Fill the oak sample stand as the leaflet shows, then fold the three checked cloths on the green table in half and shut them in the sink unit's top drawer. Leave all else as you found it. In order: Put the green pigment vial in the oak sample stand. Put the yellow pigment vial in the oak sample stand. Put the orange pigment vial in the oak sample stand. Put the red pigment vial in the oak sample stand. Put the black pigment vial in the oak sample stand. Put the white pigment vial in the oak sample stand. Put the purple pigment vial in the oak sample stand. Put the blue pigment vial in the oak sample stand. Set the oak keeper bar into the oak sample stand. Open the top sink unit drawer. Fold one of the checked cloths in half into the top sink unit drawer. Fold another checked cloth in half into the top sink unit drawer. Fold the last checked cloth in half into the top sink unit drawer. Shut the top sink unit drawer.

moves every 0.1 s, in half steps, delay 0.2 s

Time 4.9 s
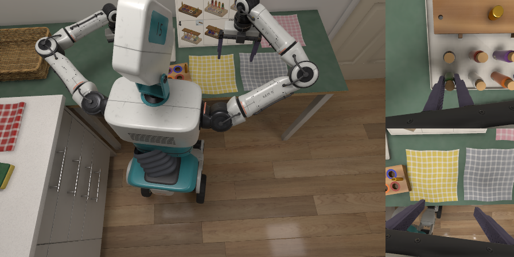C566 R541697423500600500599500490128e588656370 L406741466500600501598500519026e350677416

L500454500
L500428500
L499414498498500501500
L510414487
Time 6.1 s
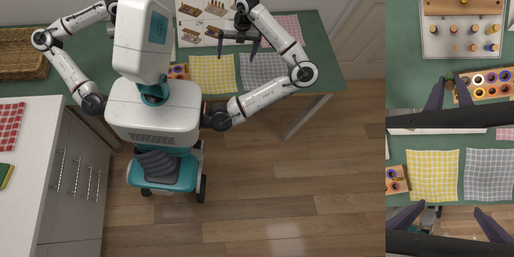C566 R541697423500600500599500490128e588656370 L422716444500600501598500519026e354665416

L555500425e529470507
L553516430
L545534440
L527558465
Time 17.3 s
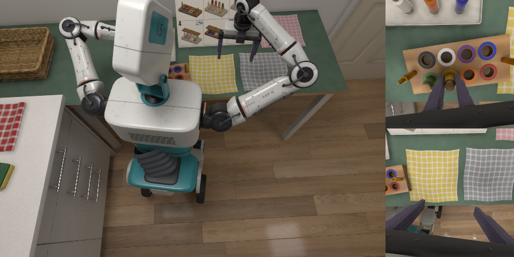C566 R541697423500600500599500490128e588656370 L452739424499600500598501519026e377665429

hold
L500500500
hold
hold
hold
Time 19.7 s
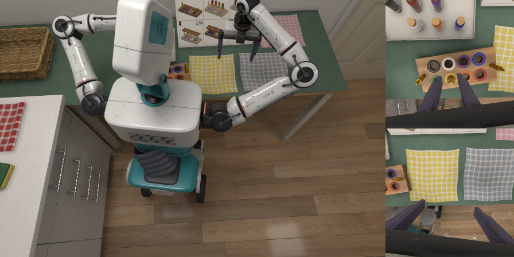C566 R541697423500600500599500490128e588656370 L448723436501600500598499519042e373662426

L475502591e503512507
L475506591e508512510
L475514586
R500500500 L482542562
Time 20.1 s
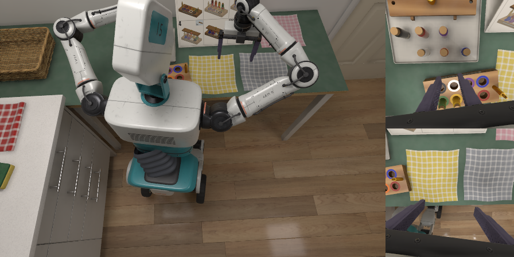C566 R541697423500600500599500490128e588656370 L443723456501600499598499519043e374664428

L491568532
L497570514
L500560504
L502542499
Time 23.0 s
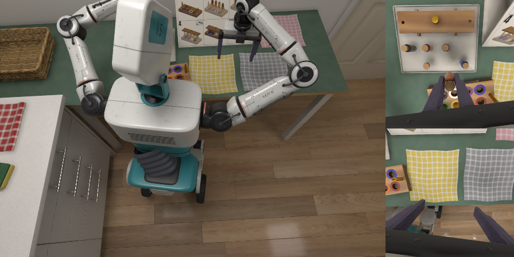C566 R541697423500600500599500490128e588656370 L445715458499600500598501519026e378660428

L549498421
L549498421
L549500421
L547506424
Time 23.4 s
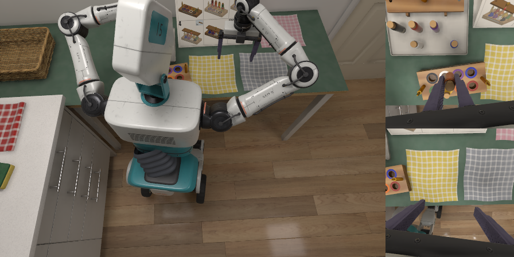C566 R541697423500600500599500490128e588656370 L455715443500600501598500519026e381657427

L537530439
L526556459e519508509
L513568479e509518511
L504566494e501524513
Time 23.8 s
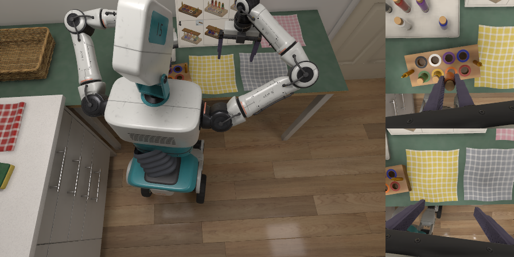C566 R541697423500600500599500490128e588656370 L464721427499600500598500519026e389656428

L500550500
L500528500
L500512500
hold
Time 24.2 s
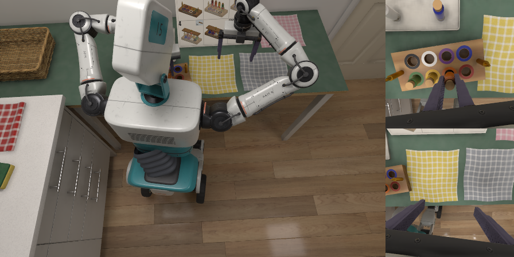C566 R541697423500600500599500490128e588656370 L465732426500600500598500519026e390660431

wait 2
L498500501
L499502503
L500506504
L499510503
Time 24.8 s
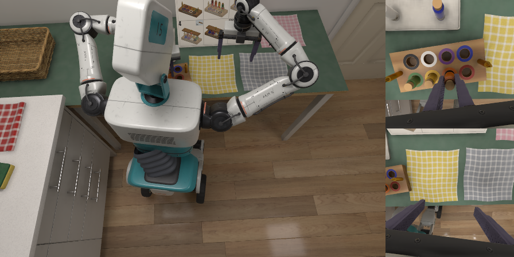C566 R541697423500600500599500490128e588656370 L464733426500600500598500519026e389660431

L499510503
L498510501
L500510500
L500512500
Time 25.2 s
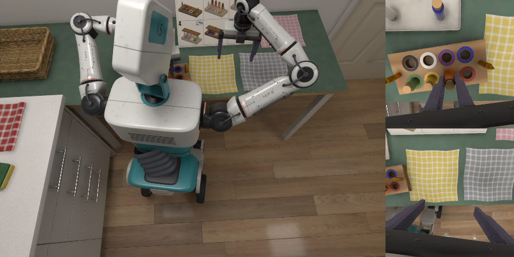C566 R541697423500600500599500490128e588656370 L464735427500600500598500519026e389661431

L500512500
L500510500
L500510500
L500510500
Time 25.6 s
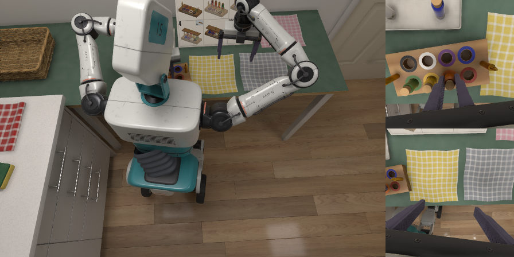C566 R541697423500600500599500490128e588656370 L464738427500600500598500519026e389662432

L500510500
L500510500
L500500500
hold
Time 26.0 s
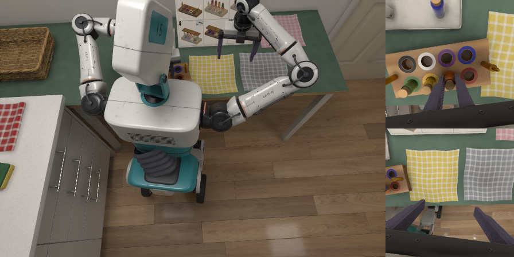C566 R541697422500600500599500490128e588656370 L464739427500600500598500519026e389663432

hold
hold
hold
hold
L500500500500500500514
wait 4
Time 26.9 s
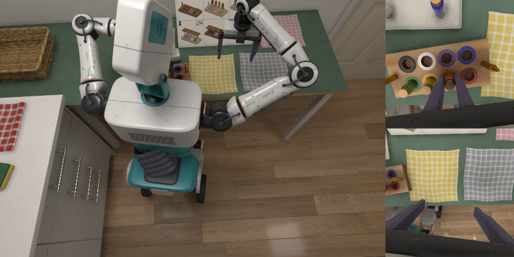C566 R541697423500600500599500490128e588656370 L464739427500600500598500519026e389663432

hold
hold
hold
L500480500
L498456501
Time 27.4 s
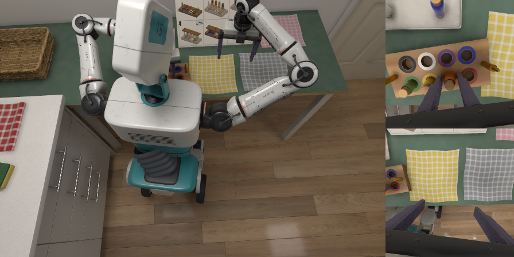C566 R541697423500600500599500490128e588656370 L464739427500600500598500519040e389663432

L494432507500502500500
L486424519
L467448542
L451480564
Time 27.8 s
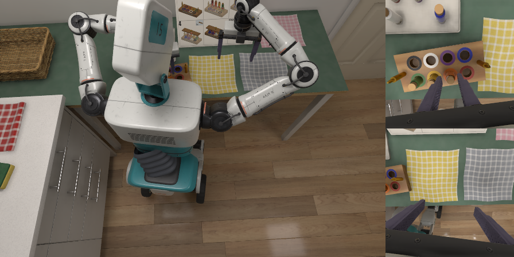C566 R541697423500600500599500490128e588656370 L463727428500600500598500518040e388660430

L440496575
L440500575500500500503e458514492
L440502575e464512491
L441502577e472514494
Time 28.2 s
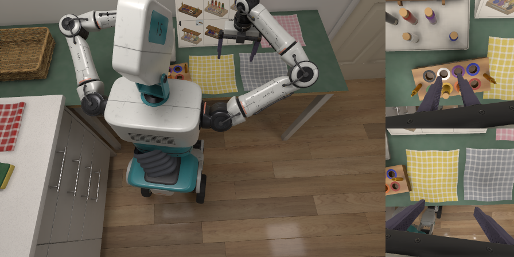C566 R541697423500600500599500490128e588656370 L452723442501600500598500518040e380661428

L443502576
L442500574
L440502575
L440502575
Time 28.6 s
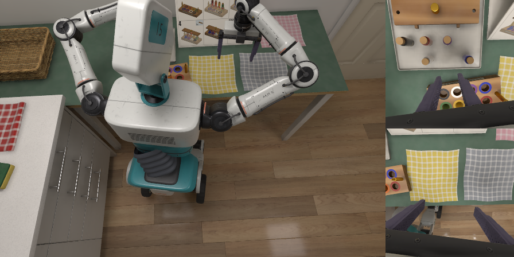C566 R541697423500600500599500490128e588656370 L438723461501600499598499518043e371665427

L440504575
L447512570
L462540550e500516506
L479568528e496522506
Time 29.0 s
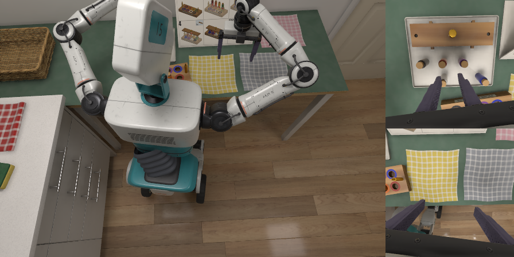C566 R541697423500600500599500490128e588656370 L425724478501600499598499518043e370669428

L490570513
L499558503
L503540501
L502524499
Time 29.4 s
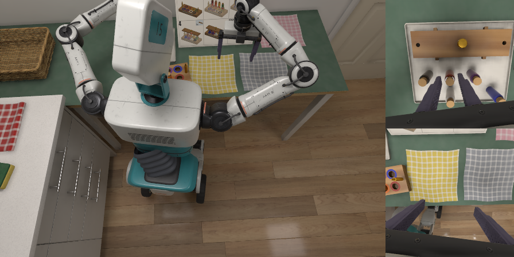C566 R541697423500600500599500490128e588656370 L422738482500600500598500518043e369674429

hold
L500502500
hold
hold
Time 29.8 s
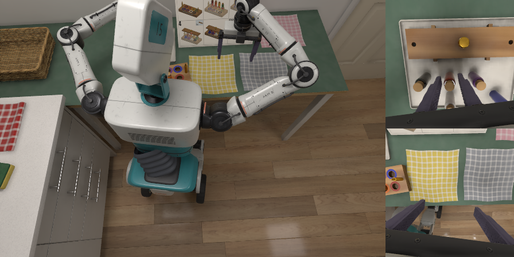C566 R541697423500600500599500490128e588656370 L422742482500600500598500518043e368676429

L500500500500500500476
hold
hold
hold
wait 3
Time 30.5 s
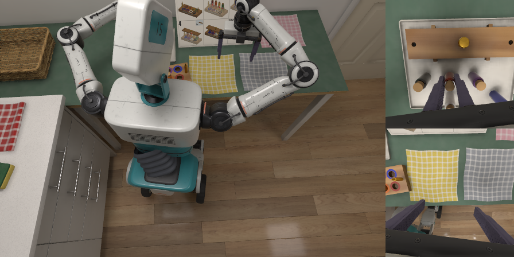C566 R541697423500600500599500490128e588656370 L422742482500600500598500518026e368676429

L500500500500500500492
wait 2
L500478500
L500452500
L500426500
L502410499e516458496
L511406491499498503500e521454493
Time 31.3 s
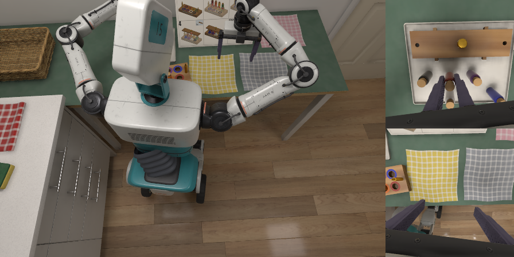C566 R541697423500600500599500490128e588656370 L422732482500600500598500518026e369672428

L523416477e521460493
L543450458e515470494
L562482442500500500500
L572496433
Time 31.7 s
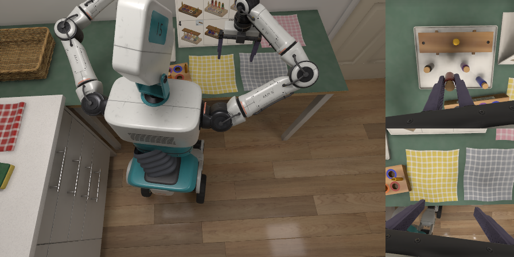C566 R541697423500600500599500490128e588656370 L427715477499600500598501519026e373663427

L574498433
L573500431
L573500431
L571498431e536480503
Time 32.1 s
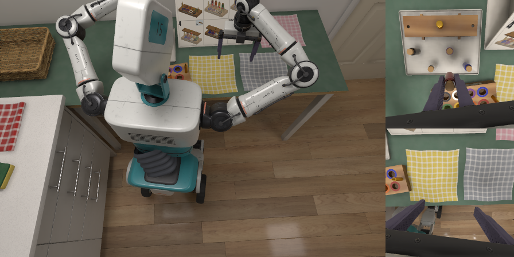C566 R541697423500600500599500490128e588656370 L444714461499600501598501519026e378661428

L572498433e542478502
L574500433e545482503
L574500433
L572498433
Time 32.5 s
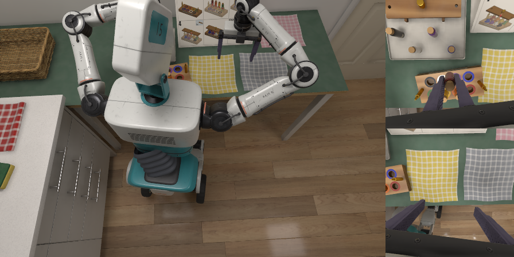C566 R541697423500600500599500490128e588656370 L460714446499600500598501519026e388656428

L570504434
L558528446
L542554461
L522570480e515520511
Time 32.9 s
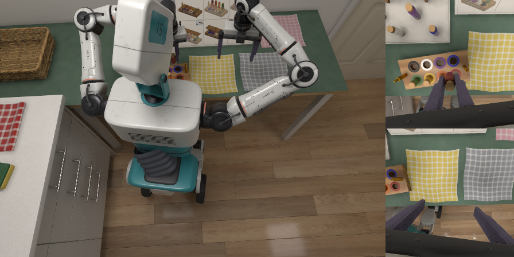C566 R542697422500600500599500490128e588656370 L474717431499600500598501519026e400654429

L506570493
L499552498
L500530500
L501512502
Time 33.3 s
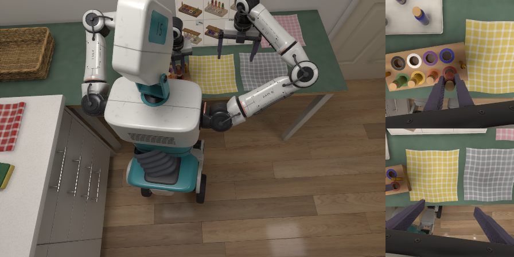C566 R541697423500600500599500490128e588656370 L477731429499600500598501519026e402659431

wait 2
L500500500
L497504499
L497510499
L498512501499500498500
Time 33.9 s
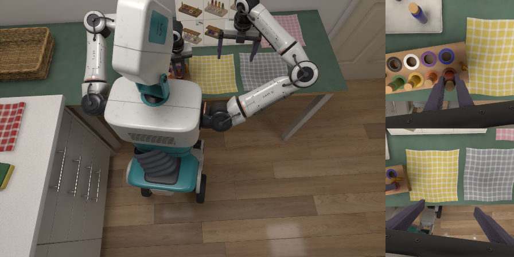C566 R541697423500600500599500490128e588656370 L477732429500600500598500519026e403660432

L500510500
L500510500
L500510500
L500510500
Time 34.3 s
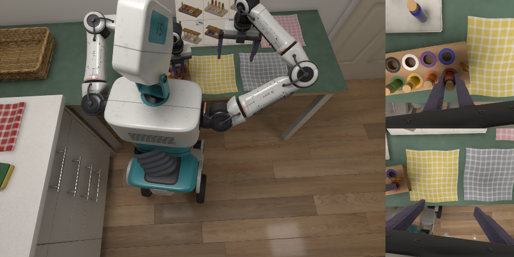C566 R541697423500600500599500490128e588656370 L477735429500600500598500519026e402661432

L500510500
L500512500
L500512500
L500510500
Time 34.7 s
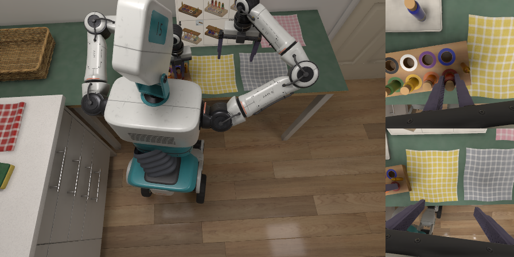C566 R541697423500600500599500490128e588656370 L477737429500600500598500519026e402663433

L500510500
L500510500
L500506500
hold
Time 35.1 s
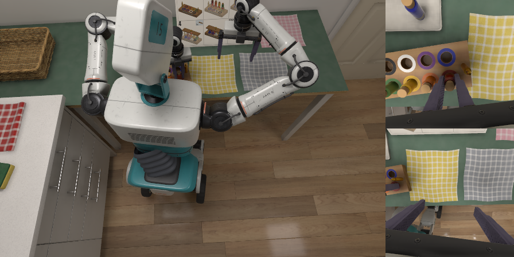C566 R541697423500600500599500490128e588656370 L477740429500600500598500519026e402664433

L500500500
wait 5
L500500500500500500514
hold
hold
hold
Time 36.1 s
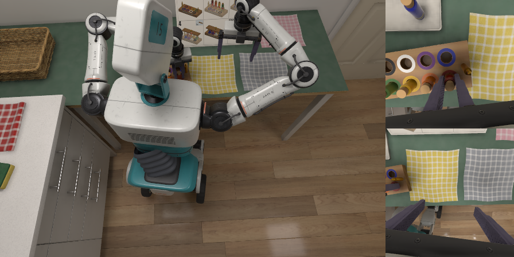C566 R541697423500600500599500490128e588656370 L477740429500600500598500519026e402664433

hold
hold
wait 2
L500480500
L498456501
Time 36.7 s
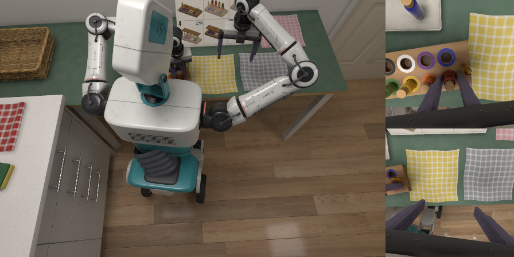C566 R541697423500600500599500490128e588656370 L477740429500600500598500519040e402664433

L495432504
L487422510501500502500
L461442527
L436472544
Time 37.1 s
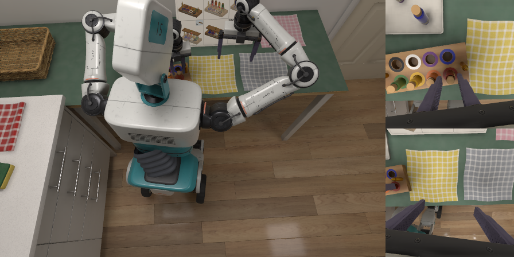C566 R541697423500600500599500490128e588656370 L476726430500600500598500519040e400658431

L423492554e432506493
L423500554e433510491
L423500554e435514490
L423502556501500502503e442516490
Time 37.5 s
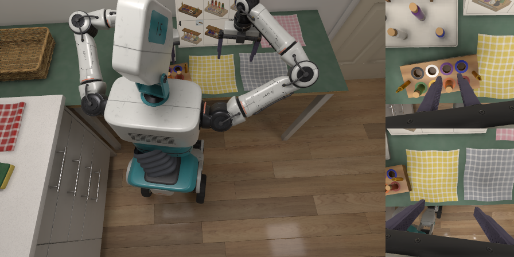C566 R541697423500600500599500490128e588656370 L460722441500600500598500519040e386659430

L423502556e445516488
L423502554e448516485
L423500556e452514483
L423500556e459514485
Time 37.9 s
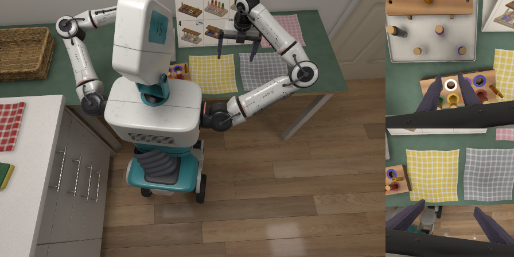C566 R541697423500600500599500490128e588656370 L443723453500600500598500519043e373663427

L423500556e464514487
L423502554e466514486
L423502554e470512486
L423500556e478510490
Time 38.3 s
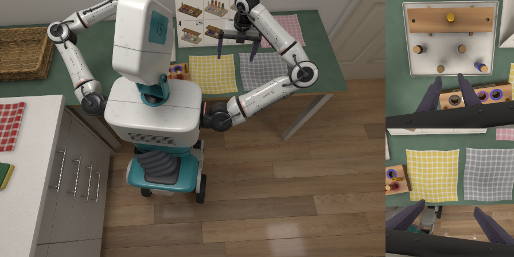C566 R541697423500600500599500490128e588656370 L428723465500600500598500519043e366666425

L423502556e484510492
L427512550
L450540536
L474568520
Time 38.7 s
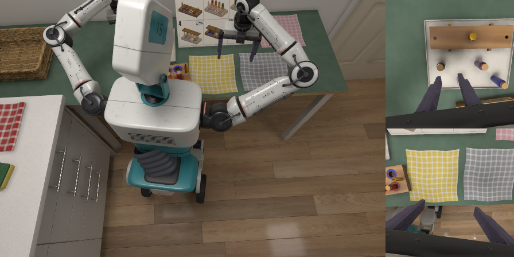C566 R541697423500600500599500490128e588656370 L409724478500600500598500519043e360669422

L490570508
L499558503
L500540500502500499500
L500524500
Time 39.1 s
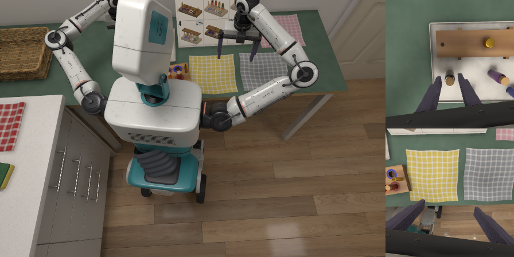C566 R541697423500600500599500490128e588656370 L405738481499600500598501519043e358676423

L500510500
hold
hold
L500500500500500500476
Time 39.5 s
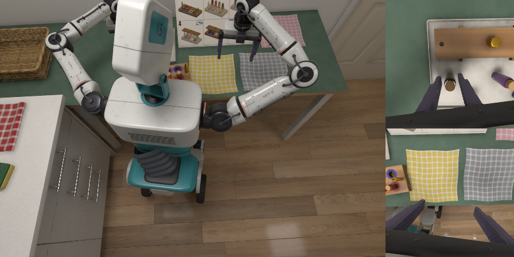C566 R541697423500600500599500490128e588656370 L405742481500600501598500519043e357677423

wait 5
L500500500500500500492
hold
hold
L500480500e504484500
L500456500
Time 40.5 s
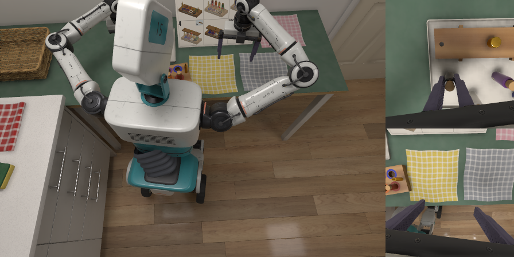C566 R541697423500600500599500490128e588656370 L405742481500600500598500519026e357677423

L502432499
L501418497
L502410495498500501500
L510416487
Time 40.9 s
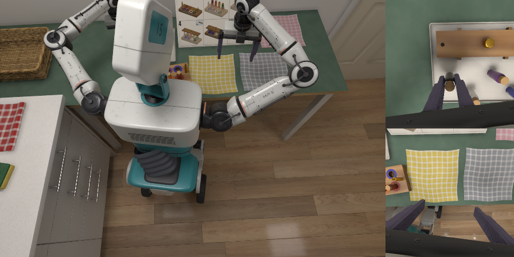C566 R541697423500600500599500490128e588656370 L405730481500600501598500519026e359672422

L525442466e502470488
L540470440e492478486
L548488428e488488486
L550498427e491492489
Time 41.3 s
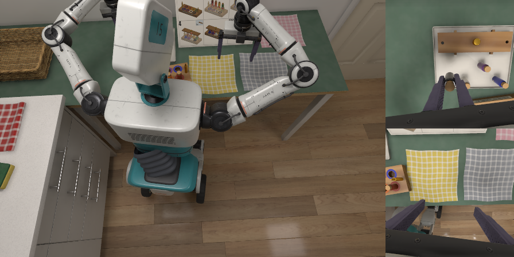C566 R541697423500600500599500490128e588656370 L408716477500600500598500519026e361666421

L552500427
L551500425
L551500425
L551500425
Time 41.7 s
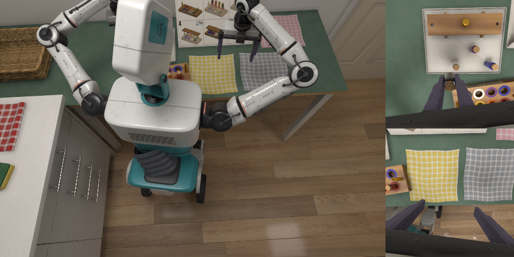C566 R541697423500600500599500490128e588656370 L420714458499600501598501519026e359663419

L554500426
L551506429e516480502
L538532445
L524560464
